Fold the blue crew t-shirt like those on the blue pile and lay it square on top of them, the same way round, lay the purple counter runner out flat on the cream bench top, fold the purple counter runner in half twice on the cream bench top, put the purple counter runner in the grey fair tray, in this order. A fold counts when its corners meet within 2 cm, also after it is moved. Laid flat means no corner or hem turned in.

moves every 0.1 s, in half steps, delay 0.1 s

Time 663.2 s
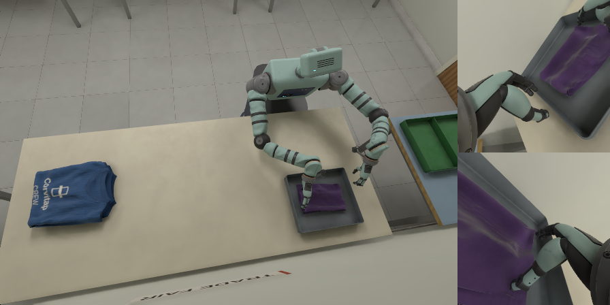C566 R619793316495598479481478404081t512484600i518595601m503595602e565773390 L683770338499600501509499600042t512488605i518433606m504433606e723750420

R496500508498502500500t501499500
R498502510
R498502510
R498502508t500496499
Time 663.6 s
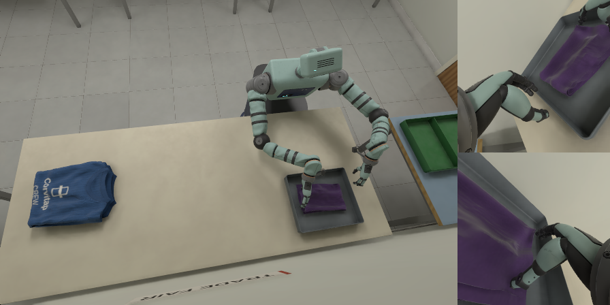C566 R619792317495598478480478405081t513486601i518595601m503595602e565774390 L683770338499600501509499600042t512488605i518433606m504433606e723750420

R498502508
R498502510t499495498
R498502508498502500500
R498502506
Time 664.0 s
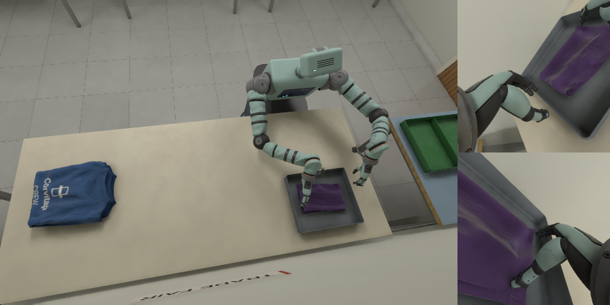C566 R619792318495598478480478405081t514485601i518595601m503595602e565775390 L683770338499600501509499600042t512488605i518433606m504433606e723750420

R500502506t499495498
hold
Rt499495498
Rt499496498
hold
R498500504
R498492504
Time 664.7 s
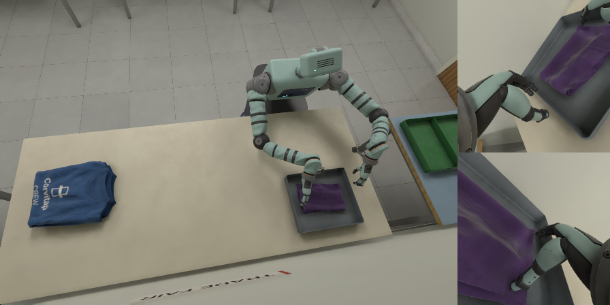C566 R619793318495598478479478405081t513483600i518595601m503595602e565775390 L683770338499600501509499600042t512488605i518433606m504433606e723750420

R498486504t499498499
R500480502
R500478502t500502501
R500486502502496500500t501503501
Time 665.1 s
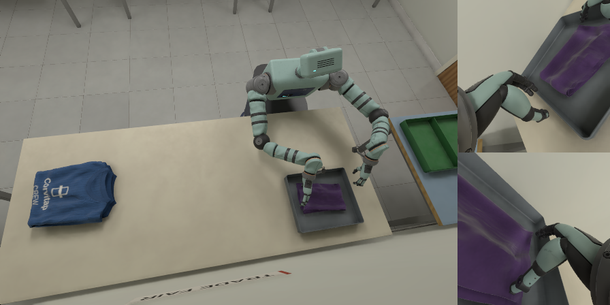C566 R619789318495597478479477405081t512481599i518595601m503595602e565774390 L683770338500600501509499600042t512488605i518433606m504433606e723750420

R500494502506492500500
R500496500510490500500
R502496498510488500500
R504496498510486498500
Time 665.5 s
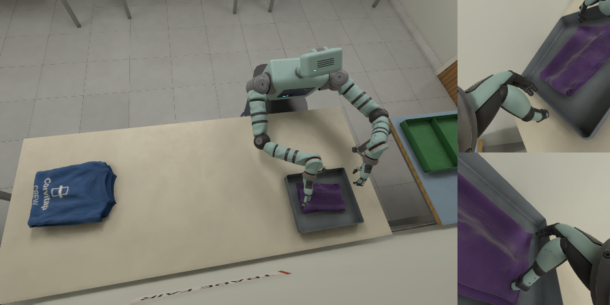C566 R620789318496599484487483402081t513484600i518595601m503595602e565772389 L683770338500600501509499600042t512488605i518433606m504433606e723750420

R504496498512484498500
R504496498512484500500
R502496498512486500500
R502496498512486498500
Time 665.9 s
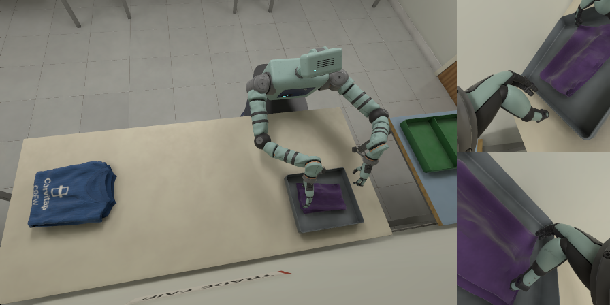C566 R621789317498600491497491400081t513484600i518595601m503595602e565770389 L683770338500600501509499600042t512488605i518433606m504433606e723750420

R504496498512484498500
R504498498512484498500
R504498498512486500500
R502496500510488500500
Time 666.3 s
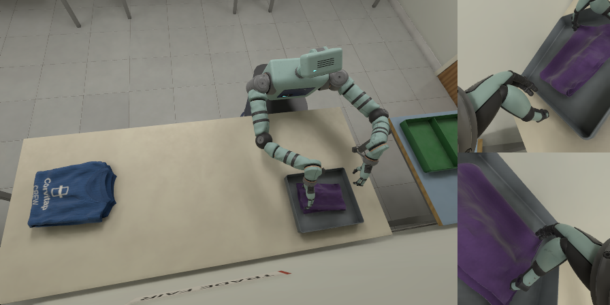C566 R622789316499600501508501400081t513484600i518595601m503595602e567767388 L683770338500600501509499600042t512488605i518433606m504433606e723750420

R500496502506492500500
R500500502504496498500
R498506502504498500500
R498508502
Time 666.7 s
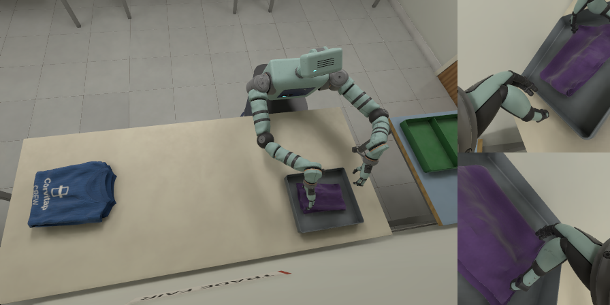C566 R622790316499600506514506401081t513484600i518595601m503595602e568765387 L683770338500600501509499600042t512488605i518433606m504433606e723750420

R498510502502500500500
R498510502504498500500
R498510502504498500500
R498510502
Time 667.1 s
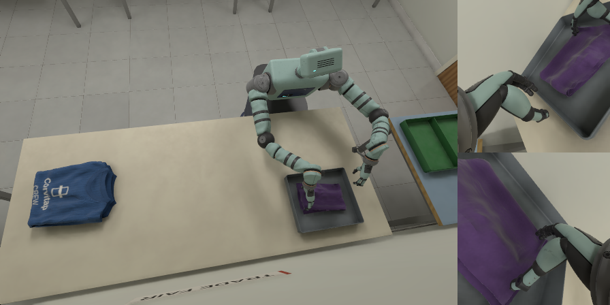C566 R622793316498600509515509402081t513484600i518595601m503595602e569765388 L683770338500600501509499600042t512488605i518433606m504433606e723750420

R498508502502500500500
hold
hold
Rm501500500
